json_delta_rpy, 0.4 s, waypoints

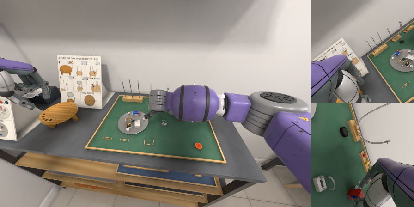R 567 -124 43, -3 -61 -79, 100 -5 0, 15, tips 15 26 125, 16 68 126, 6 43 75, -10 40 66. L 421 332 250, 1 0 -100, -99 15 0, 16, tips 15 -25 124, 15 -69 126, 7 -44 74, -10 -40 66. Base. Head 0 39. Camera 186 0 426, 78 0 -63, 0 -100 0

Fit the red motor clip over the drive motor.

{"right": {"position": {"x": -0.1, "y": 0.2, "z": 0.2}, "grip": 0.05, "thumb": {"thumb_x": 0.0, "thumb_y": 6.0, "thumb_z": 0.0}, "index": {"index_x": 0.0, "index_y": -7.0, "index_z": 0.0}, "middle": {"middle_x": -0.2, "middle_y": 0.0, "middle_z": -0.7}, "ring": {"ring_x": 0.2, "ring_y": 0.4, "ring_z": -0.2}}, "left": {"position": {"x": 0.0, "y": -0.1, "z": 0.0}, "thumb": {"thumb_x": 0.2, "thumb_y": -0.1, "thumb_z": 0.1}, "index": {"index_x": -0.1, "index_y": 0.3, "index_z": 0.0}, "middle": {"middle_x": -0.1, "middle_y": 0.0, "middle_z": -0.3}, "ring": {"ring_x": 0.0, "ring_y": 0.0, "ring_z": 0.1}}, "head": {"pan": 0.1, "tilt": 0.0}}
